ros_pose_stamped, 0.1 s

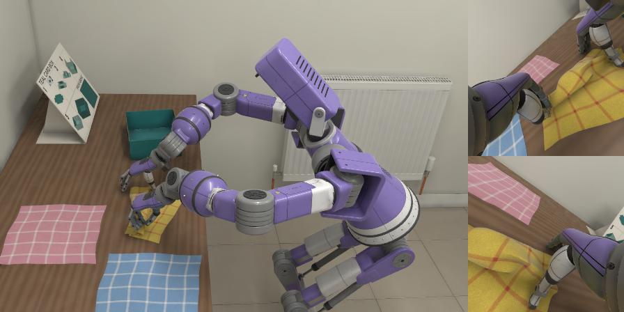R 681 -120 12, 4 -1 -100, 98 -21 4, 96, tips 14 -18 120, 21 104 125, 4 107 126, -13 107 122. L 651 78 37, 7 -2 -100, -96 26 -7, 1, tips 16 -42 121, 20 -56 124, 4 -60 124, -12 -63 122. Base. Camera 551 1277 1051, -11 -84 -54, -99 10 6
right_pose: {position: {x: 0.6813, y: -0.1202, z: 0.0120}, orientation: {x: 0.777, y: 0.629, z: 0.014, w: 0.017}}
right_gripper: {position: 0.0960}
right_thumb: {thumb_x: 0.0143, thumb_y: -0.0178, thumb_z: 0.1199}
right_index: {index_x: 0.0211, index_y: 0.1041, index_z: 0.1248}
right_middle: {middle_x: 0.0038, middle_y: 0.1066, middle_z: 0.1255}
right_ring: {ring_x: -0.0125, ring_y: 0.1067, ring_z: 0.1217}
left_pose: {position: {x: 0.6509, y: 0.0783, z: 0.0373}, orientation: {x: -0.606, y: 0.794, z: -0.027, w: 0.021}}
left_gripper: {position: 0.0009}
left_thumb: {thumb_x: 0.0160, thumb_y: -0.0421, thumb_z: 0.1208}
left_index: {index_x: 0.0204, index_y: -0.0560, index_z: 0.1235}
left_middle: {middle_x: 0.0040, middle_y: -0.0599, middle_z: 0.1240}
left_ring: {ring_x: -0.0124, ring_y: -0.0628, ring_z: 0.1217}
base: {forward: 0.0000, left: 0.0000, turn_left: 0.000}

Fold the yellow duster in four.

right_pose: {position: {x: 0.6815, y: -0.1200, z: 0.0103}, orientation: {x: 0.777, y: 0.629, z: 0.016, w: 0.020}}
right_thumb: {thumb_x: 0.0159, thumb_y: -0.0159, thumb_z: 0.1209}
right_index: {index_x: 0.0211, index_y: 0.1059, index_z: 0.1245}
right_middle: {middle_x: 0.0038, middle_y: 0.1068, middle_z: 0.1255}
left_pose: {position: {x: 0.6476, y: 0.0798, z: 0.0363}, orientation: {x: -0.603, y: 0.797, z: -0.027, w: 0.021}}
left_gripper: {position: 0.0103}
left_thumb: {thumb_x: 0.0150, thumb_y: -0.0311, thumb_z: 0.1248}
left_index: {index_x: 0.0214, index_y: -0.0620, index_z: 0.1255}
left_middle: {middle_x: 0.0040, middle_y: -0.0619, middle_z: 0.1250}
left_ring: {ring_x: -0.0124, ring_y: -0.0627, ring_z: 0.1217}
base: {forward: 0.0000, left: -0.0001, turn_left: 0.000}
